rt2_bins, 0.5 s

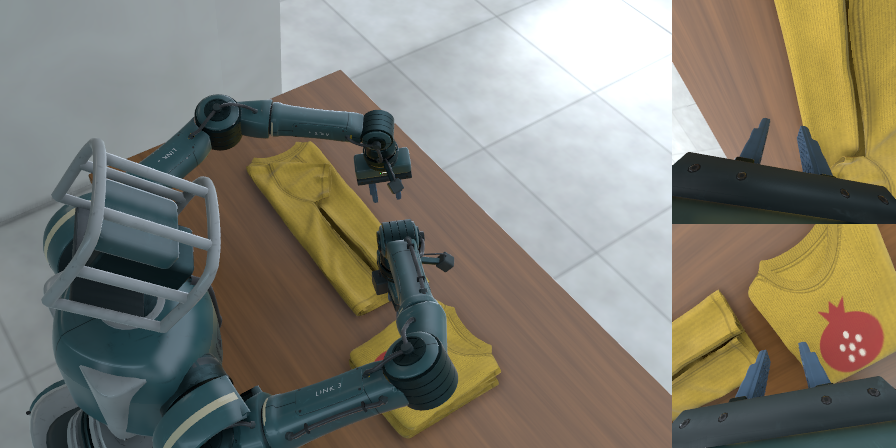R 478 -113 893, 8 -5 -100, -32 -95 2, 40. L 631 127 887, 19 -3 -98, -85 50 -18, 38. Base. Camera -114 -686 2132, 38 50 -78, 82 -57 4

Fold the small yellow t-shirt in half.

0 121 142 125 132 110 150 163 123 114 129 117 130 201 167 128 128 128
